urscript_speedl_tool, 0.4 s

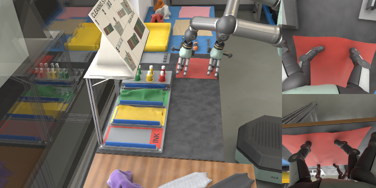R 373 1079 1755, -24 97 3, -14 -1 -99, 64, tips 0 -60 146, 23 103 128, 0 22 146, -23 103 128. L 188 1079 1786, -24 97 2, 14 1 99, 70, tips 0 68 145, 23 -103 128, 0 -20 146, -23 -103 128. Base. Camera 1097, -4 58 81, 100 7 0

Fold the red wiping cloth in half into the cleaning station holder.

speedl(in_tool([0.000, 0.000, 0.000, 0.01, 0.00, 0.00]), a=5) # right
rq_move(166) # right
set_thumb([0.000, 0.016, 0.000]) # right
set_index([0.000, 0.000, 0.000]) # right
set_middle([0.000, 0.000, 0.000]) # right
set_ring([0.000, 0.000, 0.000]) # right
speedl(in_tool([0.000, 0.000, 0.000, 0.00, 0.00, 0.00]), a=5) # left
rq_move(117) # left
set_thumb([0.000, -0.010, 0.000]) # left
set_index([0.000, 0.000, 0.000]) # left
set_middle([0.000, 0.000, 0.000]) # left
set_ring([0.000, 0.000, 0.000]) # left
set_base([0.000, 0.000, 0.000])
